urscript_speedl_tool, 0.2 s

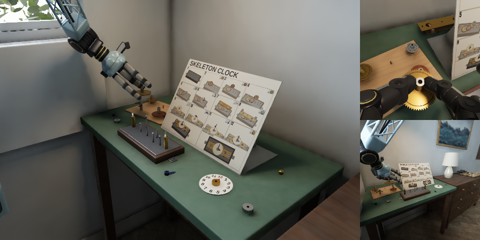R -167 335 1134, 72 68 14, 22 -4 -97, 8, tips 0 -17 175, 30 95 176, 0 14 177, -30 96 176. Base. Camera 494, 0 40 92, 100 0 0

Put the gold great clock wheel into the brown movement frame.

speedl(in_tool([-0.024, 0.144, -0.059, -0.47, -0.03, 0.44]), a=5)
rq_move(255)
set_thumb([0.000, 0.000, 0.000])
set_index([0.000, 0.000, 0.000])
set_middle([0.000, 0.000, 0.000])
set_ring([0.000, 0.000, 0.000])
set_base([0.000, 0.000, 0.00])
